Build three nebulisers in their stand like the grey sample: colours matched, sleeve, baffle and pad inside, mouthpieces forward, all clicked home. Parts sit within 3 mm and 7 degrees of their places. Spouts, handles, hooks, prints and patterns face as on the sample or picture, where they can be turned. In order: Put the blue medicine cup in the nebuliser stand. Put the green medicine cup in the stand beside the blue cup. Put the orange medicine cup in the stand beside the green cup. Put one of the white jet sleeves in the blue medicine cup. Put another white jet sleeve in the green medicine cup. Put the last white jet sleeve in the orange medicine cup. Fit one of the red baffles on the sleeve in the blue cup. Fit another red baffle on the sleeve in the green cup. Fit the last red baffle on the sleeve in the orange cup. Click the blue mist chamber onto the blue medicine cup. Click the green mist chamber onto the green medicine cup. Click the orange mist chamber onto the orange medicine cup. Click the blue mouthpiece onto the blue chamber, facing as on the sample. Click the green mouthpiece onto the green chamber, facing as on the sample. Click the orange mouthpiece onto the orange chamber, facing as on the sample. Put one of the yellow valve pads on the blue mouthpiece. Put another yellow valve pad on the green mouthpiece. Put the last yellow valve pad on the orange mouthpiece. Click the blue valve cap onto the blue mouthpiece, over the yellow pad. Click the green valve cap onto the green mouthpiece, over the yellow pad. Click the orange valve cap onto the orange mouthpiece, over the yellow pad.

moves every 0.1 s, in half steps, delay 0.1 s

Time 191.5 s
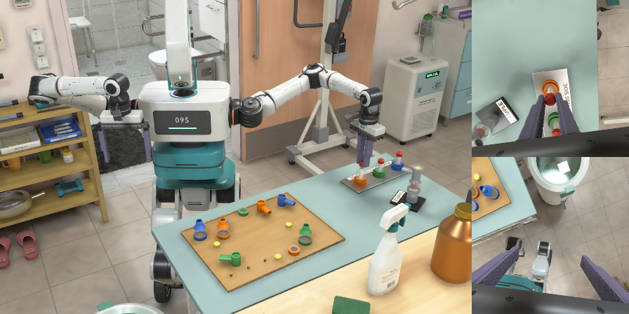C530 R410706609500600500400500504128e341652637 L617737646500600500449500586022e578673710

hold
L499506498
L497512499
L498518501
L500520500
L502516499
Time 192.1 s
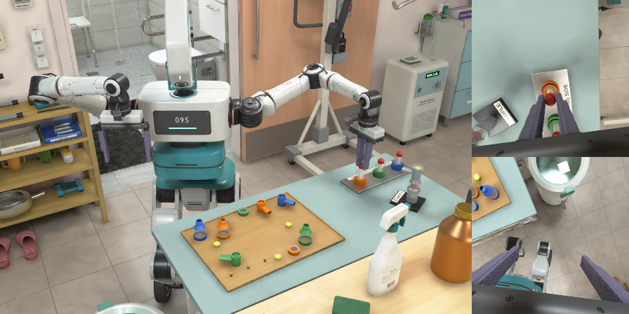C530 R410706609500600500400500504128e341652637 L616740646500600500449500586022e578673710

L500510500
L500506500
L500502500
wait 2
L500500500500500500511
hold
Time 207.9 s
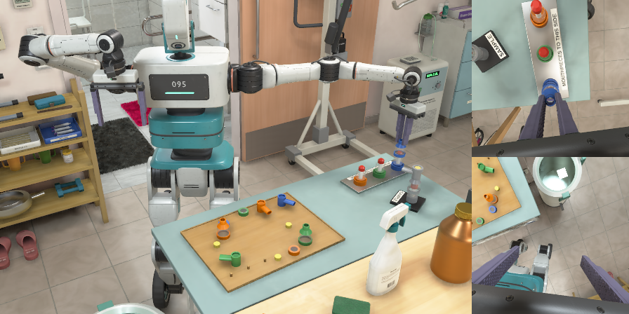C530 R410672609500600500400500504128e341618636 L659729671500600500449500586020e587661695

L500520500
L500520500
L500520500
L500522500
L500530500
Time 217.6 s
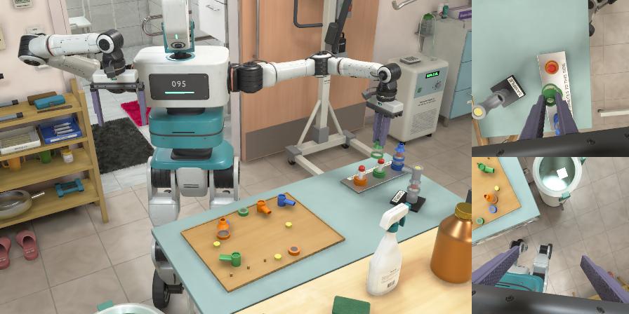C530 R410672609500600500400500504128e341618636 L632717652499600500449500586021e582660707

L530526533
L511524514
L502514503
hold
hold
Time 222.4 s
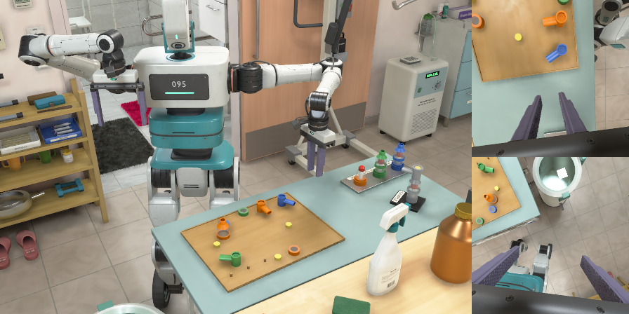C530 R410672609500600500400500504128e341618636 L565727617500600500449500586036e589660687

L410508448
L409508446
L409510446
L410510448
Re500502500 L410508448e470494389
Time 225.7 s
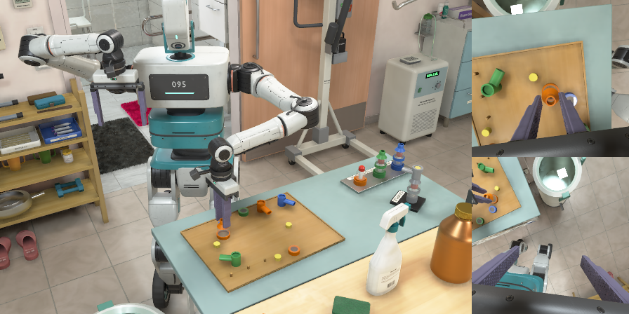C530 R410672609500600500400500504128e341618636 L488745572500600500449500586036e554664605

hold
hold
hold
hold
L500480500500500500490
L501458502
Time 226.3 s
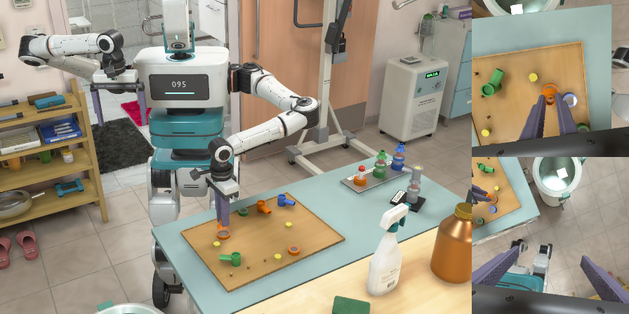C530 R410672609500600500400500504128e341618636 L488744573500600500449500586020e554664605

L514434508
L532422517
L556436533
L579462547
L592482553e576486575
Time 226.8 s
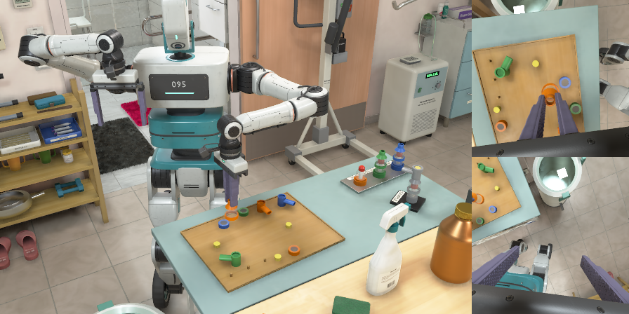C530 R410672609500600500400500504128e341618636 L497727578500600499449501586020e562657611

L593492555
L593494555
L593496555
L593496555
L595496554
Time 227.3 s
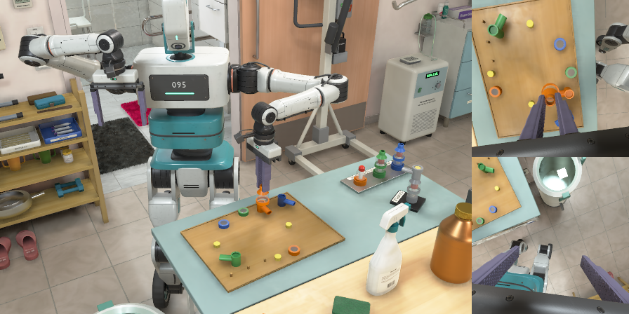C530 R410672609500600500400500504128e341619636 L524725593499600499449500586020e582656636

L594496552
L592494553
L593494555
L593496555
L592496553
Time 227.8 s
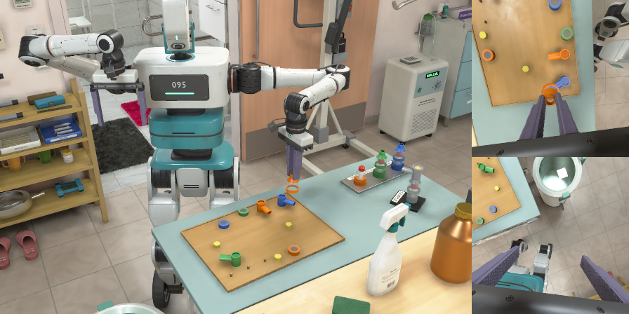C530 R410672609500600500400500504128e341619636 L550723608499600499449500586020e591660668

L592494553e487512596
L594494552e483514589
L594496552e479514579
L593494555e477510569
L593494555e477510557
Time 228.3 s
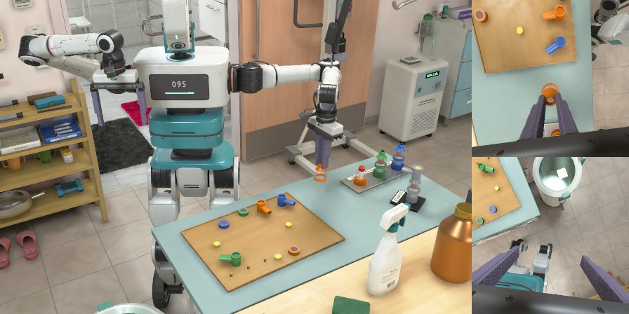C530 R410672609500600500400500504128e341618636 L576722622499600500449500586020e587663695

L592494553
L594496552
L595496554
L592496553e488502522
L581498546e493504511
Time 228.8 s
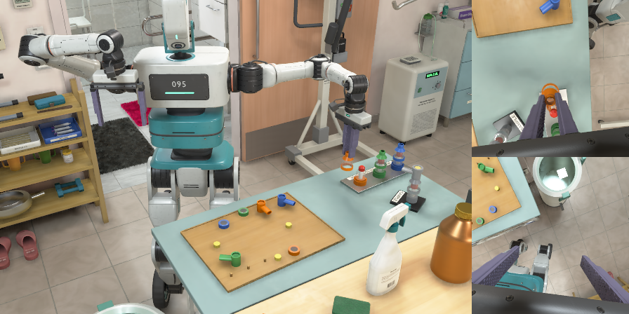C530 R410672609500600500400500504128e341618636 L603721638499600500449500586020e581664708

L568502537e495502508
L548508527
L526510515
L510506505
L501502502
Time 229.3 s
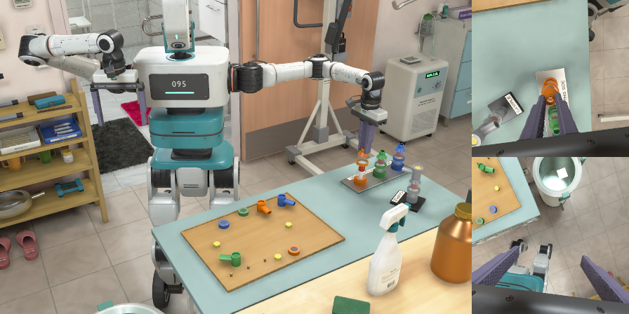C530 R410672609500600500400500504128e341618636 L616722645500600500449500586020e580664710

hold
hold
L499506498
L499514498
L500520500
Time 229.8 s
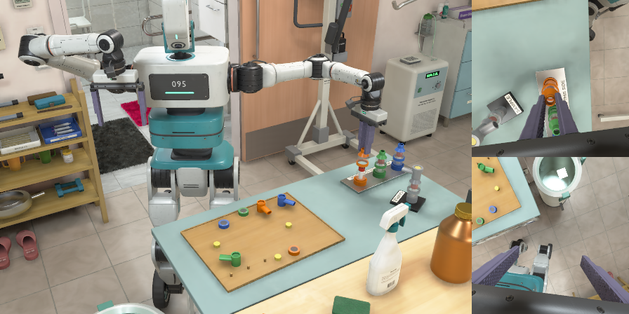C530 R410672609500600500400500504128e341618636 L616723645500600500449500586020e580664711

L500522500
L500520500
L500520500
L500522500
L500522500
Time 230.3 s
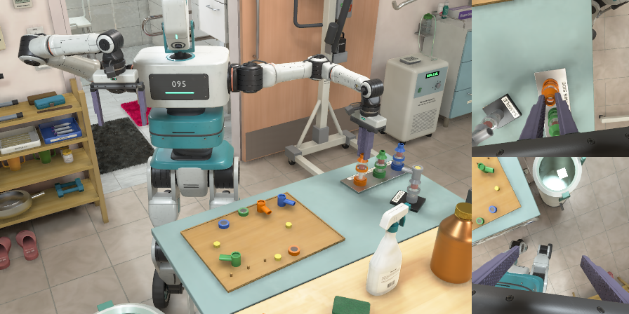C530 R410672609500600500400500504128e341618636 L616729645500600500449500586020e580665711

L500522500e498512501
L500522500
L500520500
L500524500
L500532500
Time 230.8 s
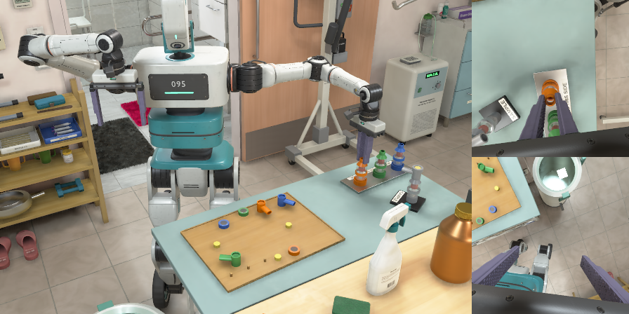C530 R409672609500600500400500504128e341618636 L616733645500600500449500586020e580666711

L500536500
hold
hold
L501520502
L501504502499500503511
L500502500
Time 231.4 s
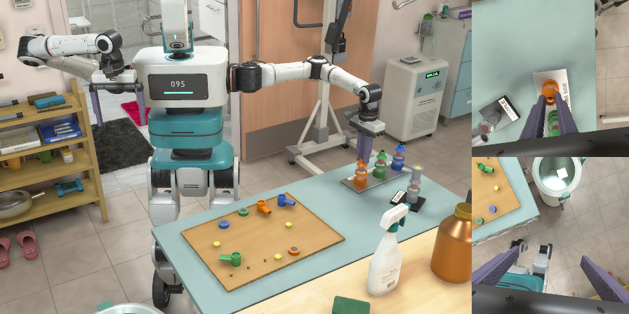C530 R409673609500600500400500504128e341619636 L616733645501600500449500586020e580666711

L500502500
hold
hold
hold
hold
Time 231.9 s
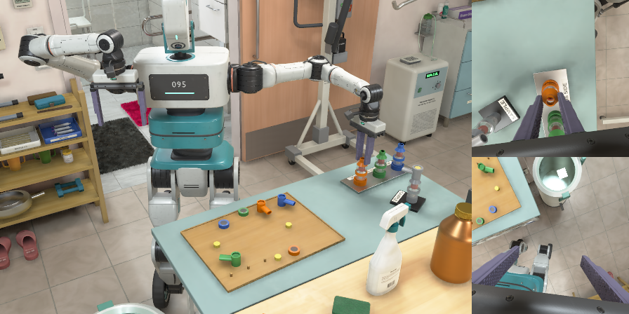C530 R410672609500600500400500504128e341618636 L616733645500600500449500586031e580665711

hold
L500482500
L496464498e500500500
L477450491e500500500
L455446481500502500512e502496496
L430472471502516499500e502494499
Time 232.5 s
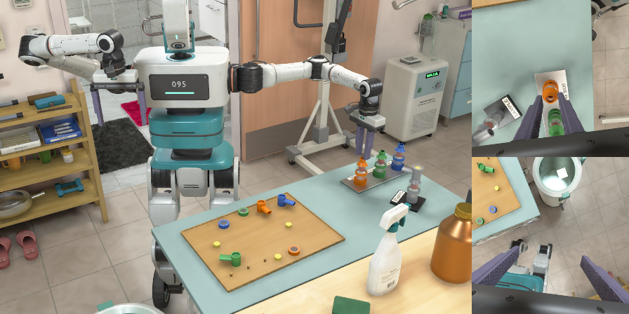C530 R410672609500600500400500504128e341618636 L614726644500600499449500586031e580665711

L412504466500530500500e503500493
L408522463501534502500e505504492
L408528463501536502500e509500485
L408530463499536503500e511502479
L408530463499536503500e515500474
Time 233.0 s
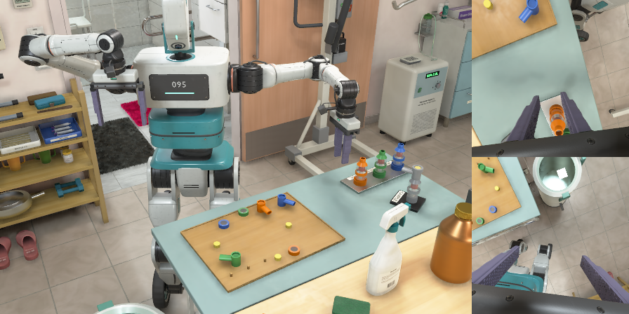C530 R410672609500600500400500504128e341619636 L591726635501600500473500596043e581665709

L409530460498536501500e519494459
L408530463500536500500e523494455
L408528463498536501500e523494443
L409530465499534503500e523494428
L410528462499534503500e524490419
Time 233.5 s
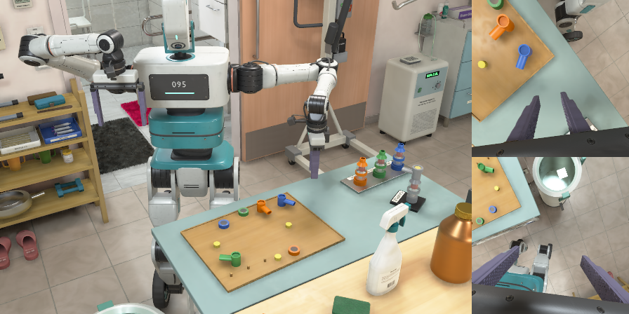C530 R410672609500600500400500504128e341618636 L565734625501600500508500600043e586664697

L411528464499536503500e520490407
L421526469500536500500
L436522474500536500500
L455514481499536503500
L475508490499532503500
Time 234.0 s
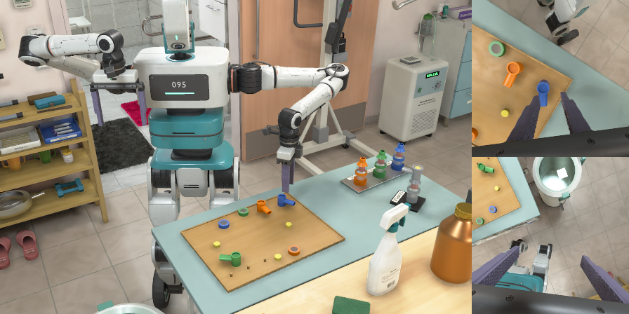C530 R410672609500600500400500504128e341619636 L543742616501600501541499591043e591661672

L490502495498520501500
L496500498
hold
hold
L501516502
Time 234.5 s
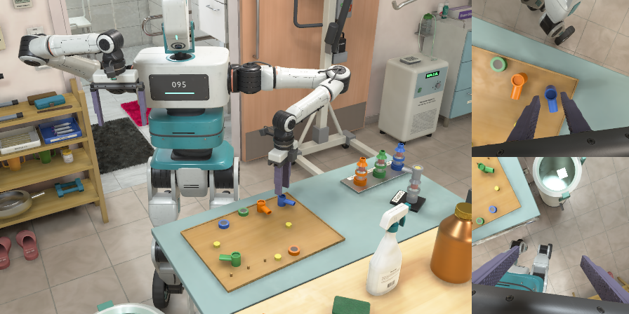C530 R410672609500600500400500504128e341619636 L539743615500600500555500583043e591661667

L501534502
L500544500
L500544500500498500500
L500534500
L500522500
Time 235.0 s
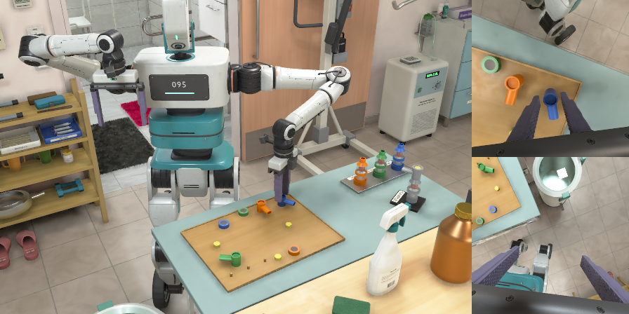C530 R410672609500600500400500504128e341619636 L539752615500600500554500584043e591661665

L500510500
hold
hold
L500500500500500500475
hold
hold
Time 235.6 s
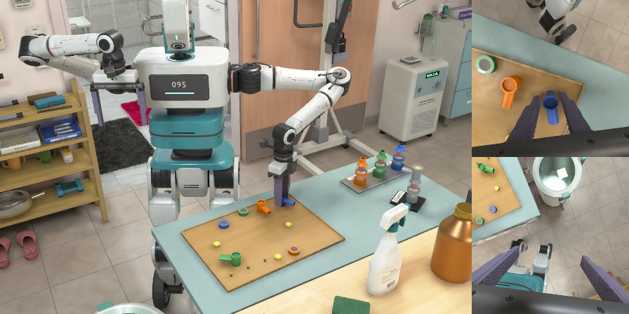C530 R410672609500600500400500504128e341619636 L539755615500600500554500584043e591661663

hold
hold
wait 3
L500482500
L500462500
L500444500
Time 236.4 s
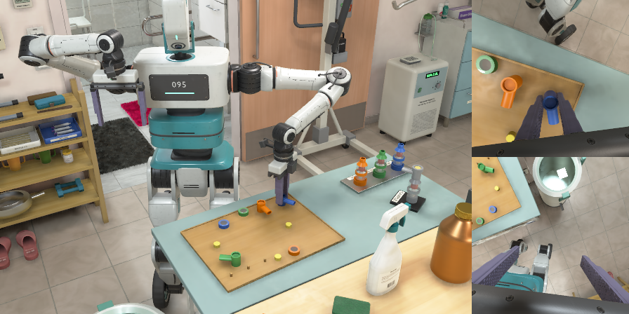C530 R410672609500600500400500504128e341619636 L539753615500600500554500584029e591661664

L500432500500498500500
L501428502500484500500
L503428501502470499500
L509430504502464499500
L517436508500464500500
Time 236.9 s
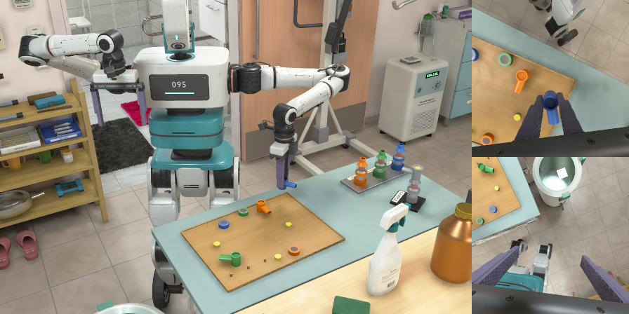C530 R410672609500600500400500504128e341619636 L540735615500600500544500590029e591660670

L534450516501464502500e495514545
L551464525503464501500e496522561
L560480528500464500500
L564490531502464499500
L567494531502464499500
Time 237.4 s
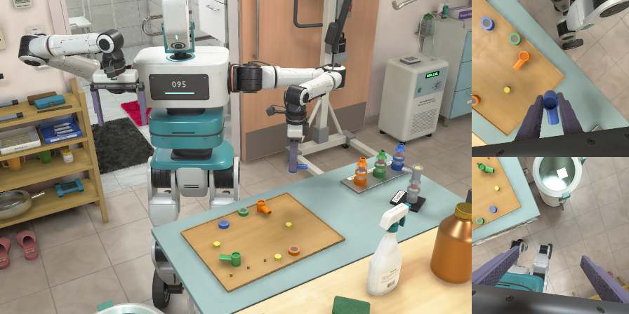C530 R410672609500600500400500504128e341618636 L550722620499600500510501599029e590664684

L567498531501464497500
L565500532501464497500
L565498532500464500500
L567498531500464500500e479498549
L567498531501464497500e481482545
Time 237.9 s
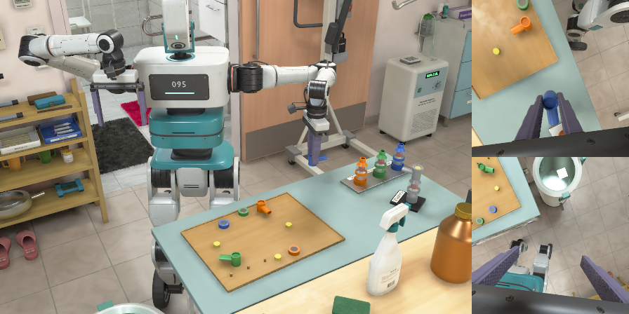C530 R410672609500600500400500504128e341618636 L569721629499600500475500597029e584667702

L566498529501464497500e483474537
L564498531502464499500
L564498531500464500500
L567498531499464498500
L567498531501464497500e488502519
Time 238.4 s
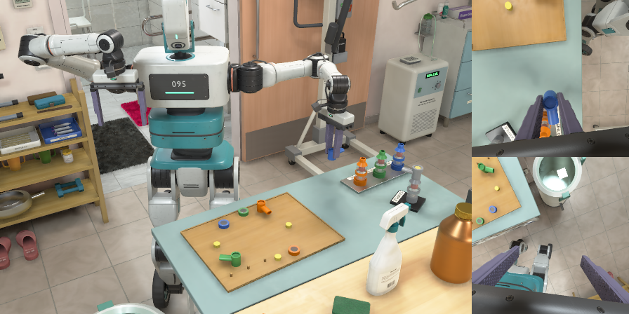C530 R410672609500600500400500504128e341618636 L587721638499600500443499582029e580663712

L565498532502464499500e491504515
L564498531500464500500e493500511
L566498529500464500500e495500508
L564498531502464499500e500502500
L564498531501464497500
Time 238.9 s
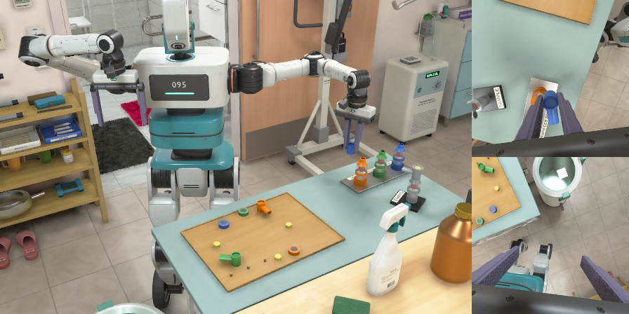C530 R410672609500600500400500504128e341619636 L606720646499600500418499557029e577663715

L567498531501464497500
L567498531502464499500
L566498529502464499500
L564498531499464498500e509500487
L564498531499464498500e507502489
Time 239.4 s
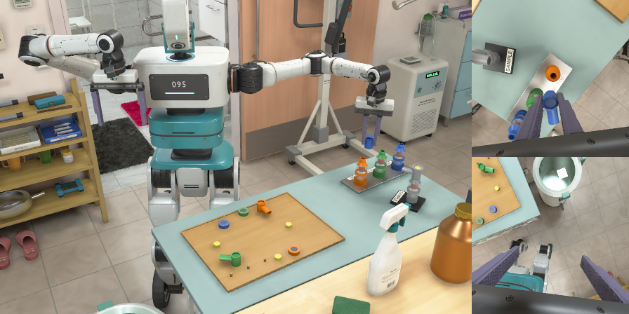C530 R410672609500600500400500504128e341618636 L624719655499600500403499525029e579661713

L565498532501464497500e513496480
L567498531502464499500e515498474
L567500531501466497500
L564500531501466497500
L564502531502464499500
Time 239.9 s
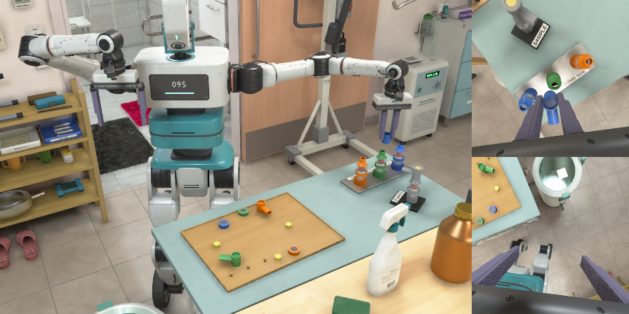C530 R410672609500600500400500504128e341619636 L643719664499600500400499490029e582661707

L563508529502464499500
L559514527501464497500
L539518518501464497500
L519518507501466497500
L507512503502480499500
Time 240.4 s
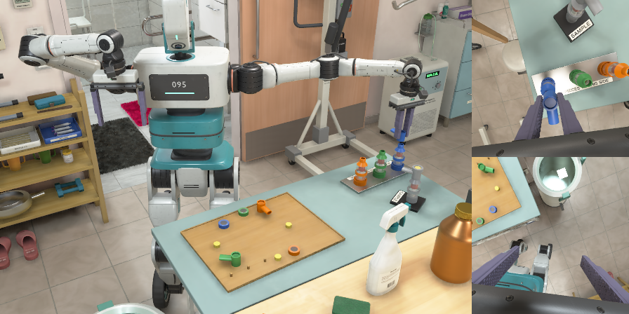C530 R410672609500600500400500504128e341619636 L658722671499600500410499456029e587659695

hold
L500500500500500500500
hold
L500502500
L499508498
L499514498
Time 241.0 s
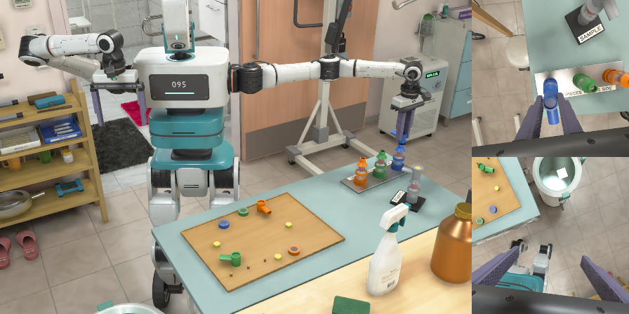C530 R410672609500600500400500504128e341619636 L659724671500600500414500448029e588660694

L500518500
L500520500
L500520500
L500522500
L500526500
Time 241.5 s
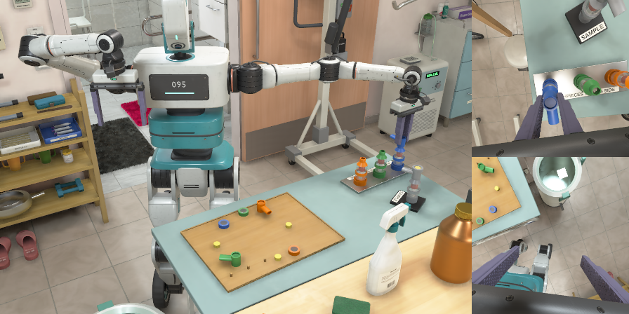C530 R410672609500600500400500504128e341618636 L659728671500600500414500449029e587661695

L502530499e497518499
L503530501
L503536501
hold
hold
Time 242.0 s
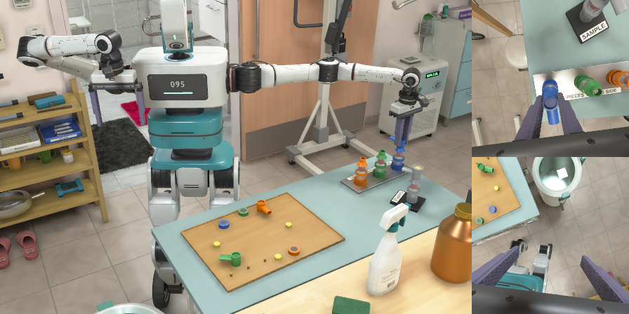C530 R409673609501600500400501504128e341618636 L658729671501600500414501449029e588663694

hold
L503518501
L503504501499500503511
L503500501
hold
hold
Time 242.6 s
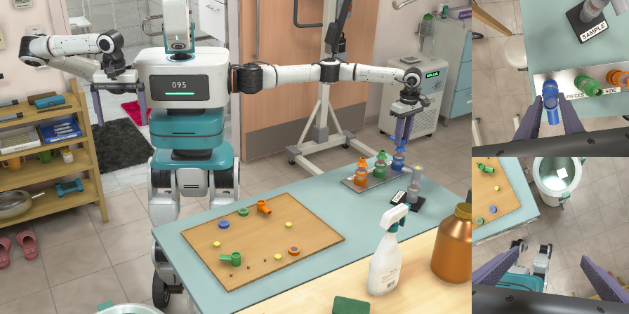C530 R410672609500600500400500504128e341619636 L659729671500600500414500448040e588662694

hold
hold
hold
hold
L498480501
L497458499
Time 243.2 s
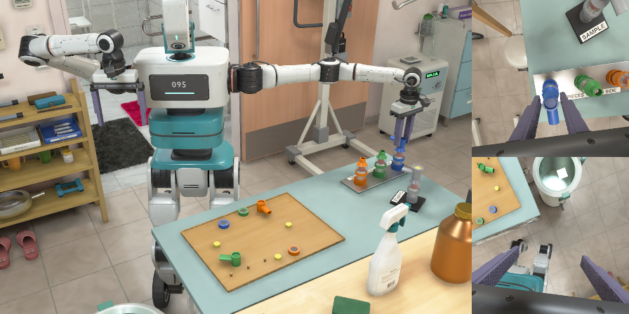C530 R410672609500600500400500504128e341619636 L659729671500600500414500449040e587662694

L491432494
L479418482500500500504
L454440461500494500500e490494530
L429474440500490500500
L419500431500488500500
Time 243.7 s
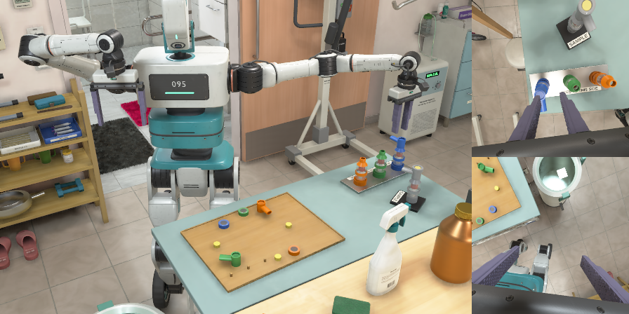C530 R410672609500600500400500504128e341618636 L651712665501600500416500446040e586657698

Re501500502 L414514431501486502500e488496529
L413518429499486503500e493494516
L413520429499488503500
L415520428499488503500
L415520428498486504500
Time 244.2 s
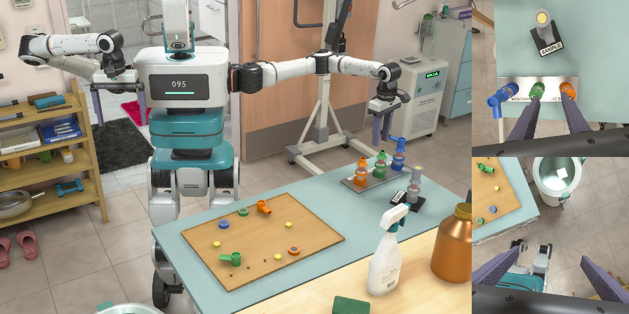C530 R410672609500600500400500504128e341618636 L628716646501600501423501437044e583658705

L415518428497486502500
L415518428498488501500e513506475
L415518428501488502500e515508467
L416518430499488503500e517502459
L417518432498488501500e516500454
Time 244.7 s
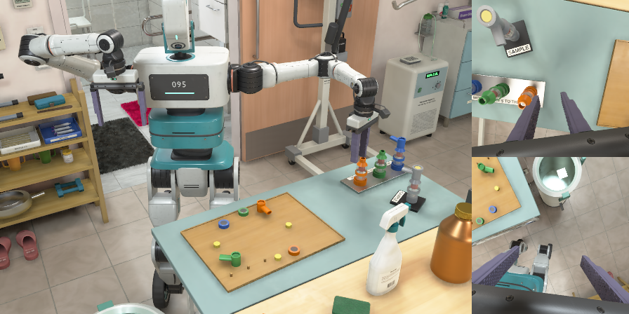C530 R410672609500600500400500504128e341618637 L604721626501600501431501427044e586659700

L417518432498488501500e516500447
L417518432499486503500e517500437
L417516429498486501500e515500429
L417516429500488500500
L417518432500488500500
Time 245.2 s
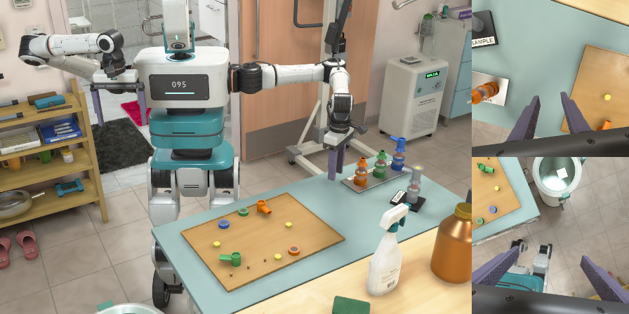C530 R410672609500600500400500504128e341618637 L581725607500600500441500419044e590659683

L417518432498488501500
L417518432498486501500
L419516431498486501500
L419516431498488501500
L419518431500488500500
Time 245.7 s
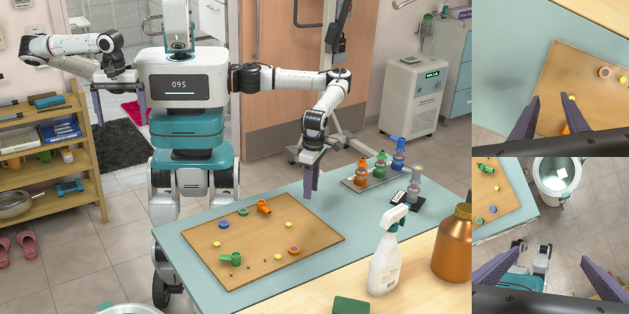C530 R410672609500600500400500504128e341618637 L558730588500600500451500413044e590659658

L417518432500488500500e470502403
L417516432498488501500
L417514429498488501500
L419518431498486501500
L419518431498486501500
